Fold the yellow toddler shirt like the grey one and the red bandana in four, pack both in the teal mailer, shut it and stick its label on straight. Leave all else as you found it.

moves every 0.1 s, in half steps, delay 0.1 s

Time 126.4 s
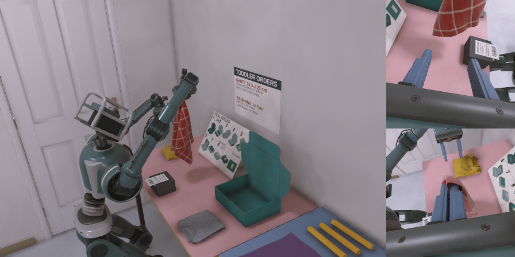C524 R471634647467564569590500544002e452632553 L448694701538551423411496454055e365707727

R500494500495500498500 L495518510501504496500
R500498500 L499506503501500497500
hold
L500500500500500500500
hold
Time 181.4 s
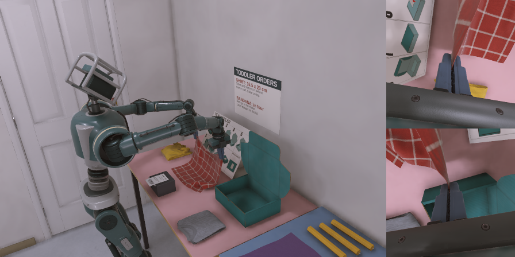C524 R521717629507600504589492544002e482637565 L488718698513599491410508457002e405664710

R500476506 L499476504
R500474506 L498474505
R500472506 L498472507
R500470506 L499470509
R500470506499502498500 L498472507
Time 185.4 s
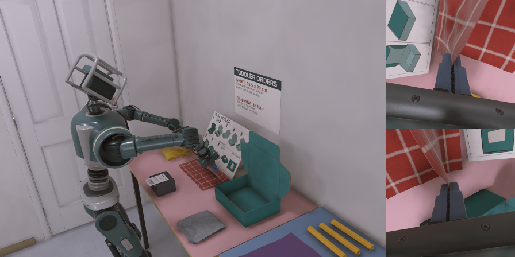C524 R513741634542589520580453539002e484650561 L479741703546588513421547461002e385676719

R476526487506500487500 L474524488506500487500
R474524488504500488500 L474524488505500490500
R476522487505500490500 L476522487505500490500
R477522489505500490500 L476522487505500490500
R479520488505500490500 L477520489505500490500
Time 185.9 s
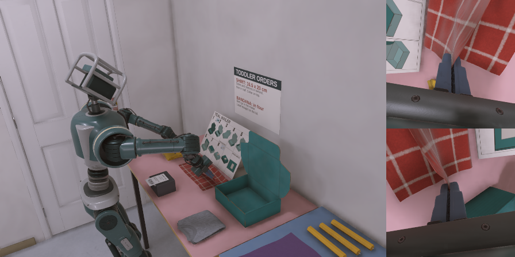C524 R505748630552582525573442536002e484658557 L472748699556581518427558463002e375681720

R480518490504500492500 L480518490506500492500
R487510494502500495500 L487510494
hold
hold
hold
hold
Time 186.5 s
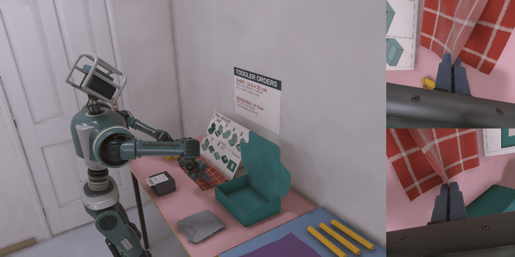C524 R502751629555579527571439535002e484661556 L469751698558579520429561465002e372683719

hold
R496506499501500497500 L496504499501500497500
R490510497 L492510496501502496500
R487514494502500495500 L488514496502502495500
R487516494502500495500 L488514496502500495500
R485516495502500495500 L487514494502500495500
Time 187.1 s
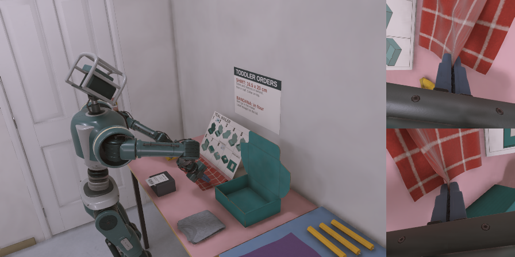C524 R500753628557577528569436534002e484664555 L467753697561577520431564466002e370685719

R485516495502500495500 L487514494502500495500
R487516492 L487514494
R487516494501500497500 L487514494501500497500
R489516493501500497500 L488514496
R490512495 L490512497501500497500
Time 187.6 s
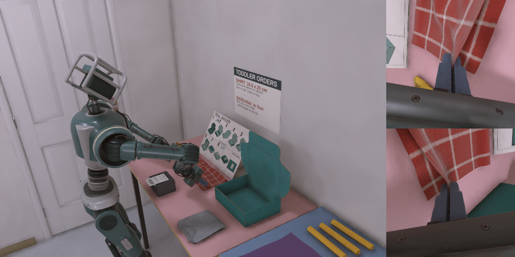C524 R497757627559575529568434533002e483668555 L464756695563575521433566467002e368687718

hold
R497502499 L497502499
hold
L500500500
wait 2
R500500500500500500510 L502498499500500500510
R502498499499500498514 L502496499500500500514
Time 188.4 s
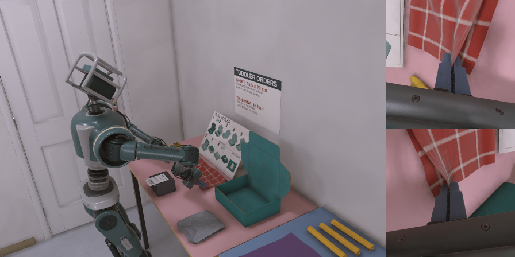C524 R495758626560575529567433533002e482670555 L463758695564574521433567467002e366688718

R503496501
R501496502 L501496502
L501498502501500502500
hold
hold
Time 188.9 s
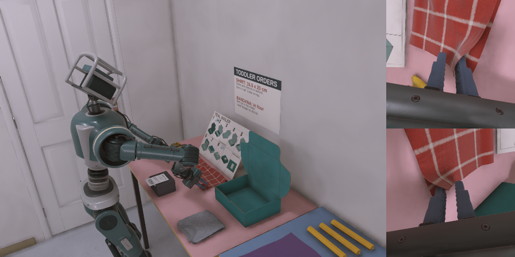C524 R496758626560574529566433533016e483669555 L463757695563574521433567467016e367688718

hold
R494498496 L495498498
R487494494502500499504 L490494495499500498504
R485490493 L487490494
R485486493501500502505 L485486493
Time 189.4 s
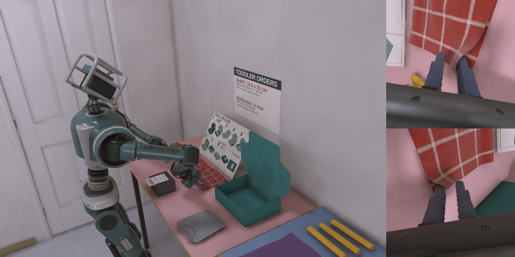C524 R493757625561574530566433532020e483669554 L461756694564574521433567467020e365687719

R487480494e505482496 L485480493
R489476493499500503506 L485476493499500503509
R490470495495500510500 L485472495495500510500
R490466495490500520506 L486466496490500520506
R492460496488500526500 L486460496488500526500
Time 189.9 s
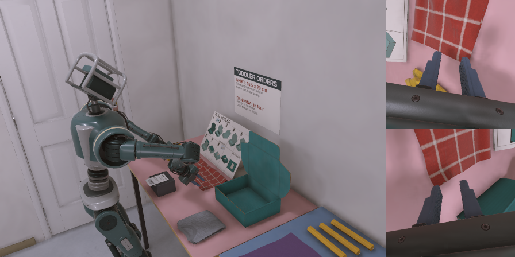C524 R490749623554580527572440535035e484662552 L457749693558579519428560465035e364683721

R492456496488500526504 L485458495488500526504
R493456498489500523500 L486458496489500523500
R496460499491500518500e501454497 L489462498490500519500e512468509
R497474499495500510500 L493478498493500511500
R500492500498500505500
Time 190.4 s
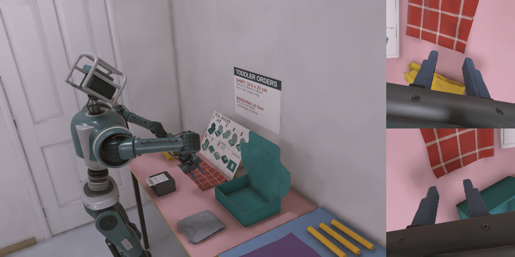C524 R489739623539590520581456539039e485651550 L454739692543590511419543460039e366675724

hold
L503500501
L503498501500502500500
R498494501503506501500 L510494505501508504500
R496488501505512502500 L520488510503514508500
